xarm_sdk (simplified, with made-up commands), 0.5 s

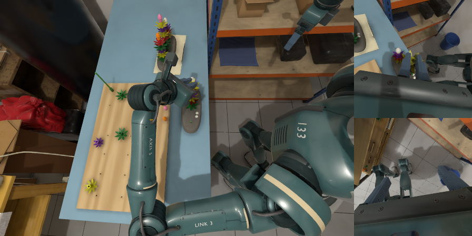R 307 -282 200, 0 0 -100, 0 -100 0, 110. L 436 138 226, 5 -76 -64, -100 -7 0, 12. Base. Camera 234 335 681, 30 -17 -94, -68 -73 -9
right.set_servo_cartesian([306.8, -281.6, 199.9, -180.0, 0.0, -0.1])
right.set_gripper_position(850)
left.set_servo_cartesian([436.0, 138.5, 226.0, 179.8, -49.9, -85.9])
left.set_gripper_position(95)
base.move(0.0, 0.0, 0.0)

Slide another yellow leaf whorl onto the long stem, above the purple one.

left.set_servo_cartesian([435.7, 137.6, 215.8, 179.8, -49.9, -85.9])
left.set_gripper_position(0)
base.move(-0.2, 0.1, 0.0)
